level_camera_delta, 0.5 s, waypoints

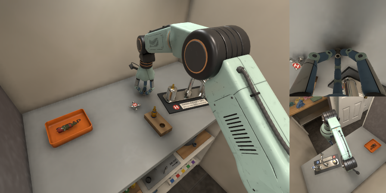R 21 469 602, 0 100 0, 91 0 41, 15, tips 0 -15 147, 15 8 147, -13 8 147. Base. Camera 490, 3 64 77, 100 -5 0

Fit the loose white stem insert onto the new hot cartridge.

R500500500500500500485t500515494i481489490m519489489
